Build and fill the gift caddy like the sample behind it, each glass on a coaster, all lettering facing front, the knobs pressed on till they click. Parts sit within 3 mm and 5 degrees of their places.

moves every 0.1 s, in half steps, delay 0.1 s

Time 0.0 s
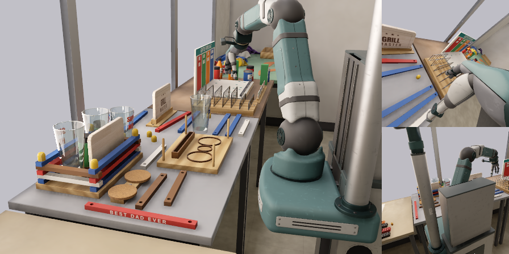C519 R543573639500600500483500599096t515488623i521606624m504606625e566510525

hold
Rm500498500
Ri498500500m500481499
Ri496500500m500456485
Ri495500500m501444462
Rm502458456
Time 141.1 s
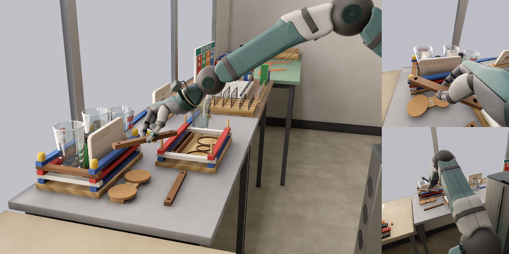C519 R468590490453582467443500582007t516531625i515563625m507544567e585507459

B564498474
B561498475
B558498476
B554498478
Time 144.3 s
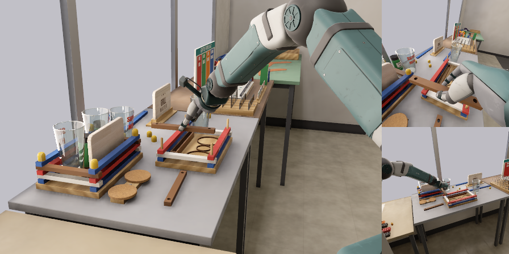C519 R495590517445582515526500597007t516532625i515563625m507544567e549507409

R500498500
hold
hold
hold
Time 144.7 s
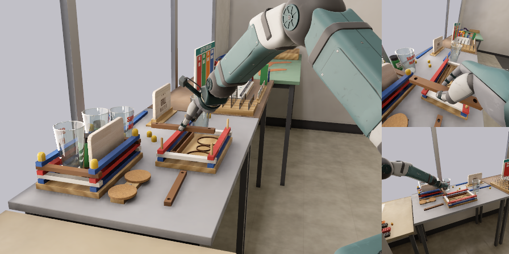C519 R495590517445582515526500597007t516532625i515563625m507544567e549507409

R500500500t499504499m500500501
hold
hold
hold
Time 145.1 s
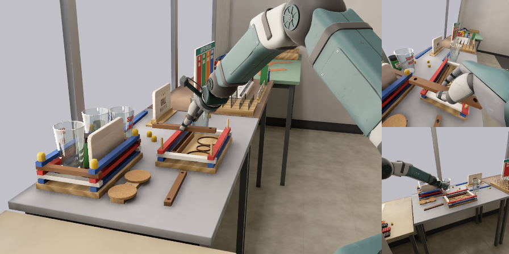C519 R495590518445582515526500596007t515532624i515563626m507544568e549507409

R505516513501502502500
R508534527499506503500
R509544529499506503500
R508538523501504502500
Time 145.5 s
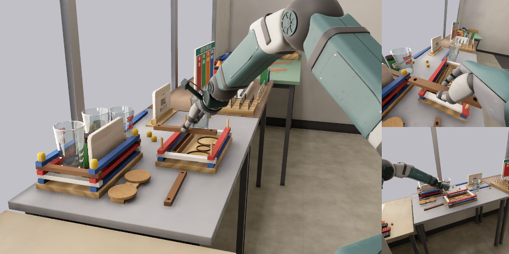C519 R497596522444581516529501596007t515532624i515563626m507544568e549512413

R506522510501502502500
hold
hold
hold
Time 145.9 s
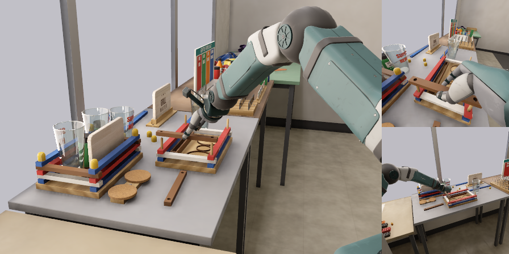C519 R497599523443581517530501595007t515532624i515563626m507544568e549515414

hold
R500500500498502501500
hold
R500502500498502501500
R500504500
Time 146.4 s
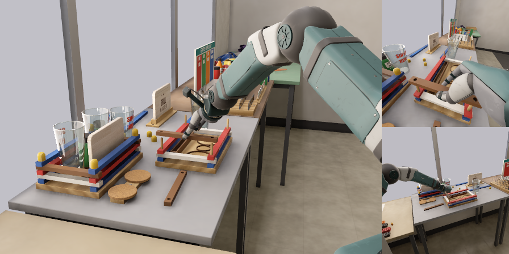C519 R497599524443580517531502595007t515532624i515563626m507544568e548515415

R500504500
R500508500
R500512500t502504499
R500514500
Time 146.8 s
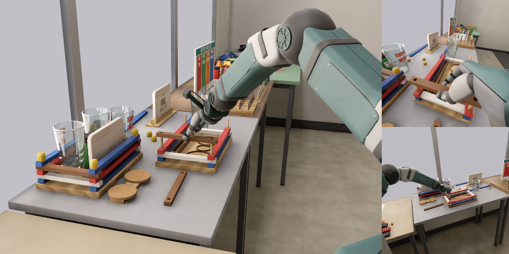C519 R497601524443580517531503595007t515532624i515563626m507544568e548516415

R500512500
R500506500
R500502500
hold
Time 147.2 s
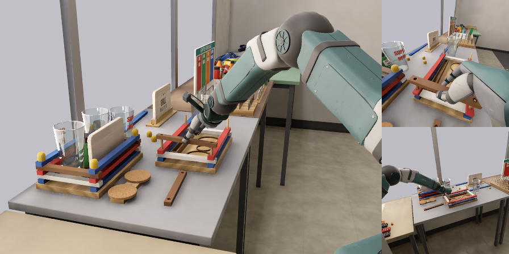C519 R497603524443580517531502595007t516532624i515563626m507544568e548517416

hold
R500516500
R500532500
R500536500
